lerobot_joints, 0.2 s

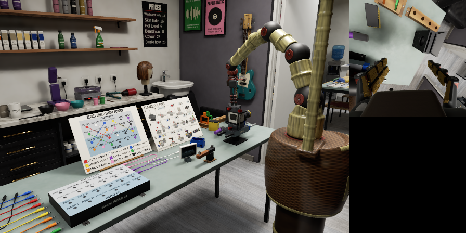R joints 29 25 24 76 -21 48 -35, 610 -398 225, 0 -30 -95, 33 -90 29, 114. Torso joints 245. Base. Camera -240 1340 629, 61 -74 -27, -77 -64 -1
{"j1.pos": 28.6, "j2.pos": 25.1, "j3.pos": 23.9, "j4.pos": 75.8, "j5.pos": -20.8, "j6.pos": 48.3, "j7.pos": -34.6, "grip.pos": 86, "t1.pos": 245.1, "forward.pos": 0.0, "left.pos": 0.0, "turn_left.pos": 0.0}

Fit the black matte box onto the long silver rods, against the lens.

{"j1.pos": 29.3, "j2.pos": 28.9, "j3.pos": 22.1, "j4.pos": 72.6, "j5.pos": -21.0, "j6.pos": 48.6, "j7.pos": -50.0, "grip.pos": 86, "t1.pos": 245.1, "forward.pos": 0.0, "left.pos": 0.1, "turn_left.pos": 0.0}
